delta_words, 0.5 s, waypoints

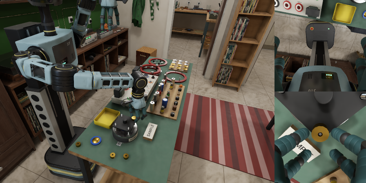R 15 577 623, 0 100 0, -48 0 88, 30, tips 19 -23 131, 19 23 131, -19 23 131, -19 -22 131. L -129 170 852, 0 100 0, -19 0 -98, 112, tips 19 66 131, 19 -66 131, -19 -66 131, -19 66 131. Base. Camera 680, 2 56 83, 100 -3 0

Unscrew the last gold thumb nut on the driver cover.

R left 2 down 1 near 21 cw 71 close 10t500504500i500495500m500496500r500505500 L right 0 B500500500
